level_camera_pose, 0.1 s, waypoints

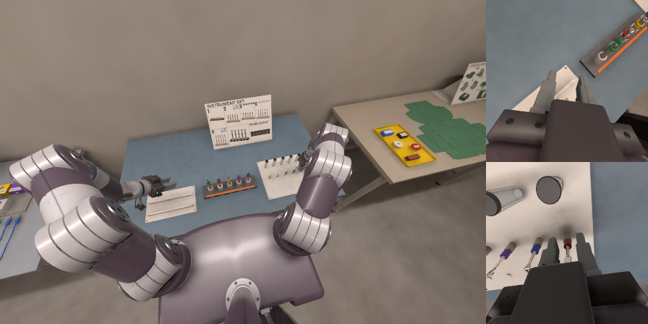R 364 853 503, 0 100 0, 97 0 23, 30. L -350 711 340, 41 74 54, 80 -1 -60, 34. Base. Camera 890, 0 84 54, 100 0 0
R591713376500600500597500523030 L412678335541574554580499440034 B500500500

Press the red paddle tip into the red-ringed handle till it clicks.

R591713376501600500597499522030 L413678335540574554581499441034 B501499500
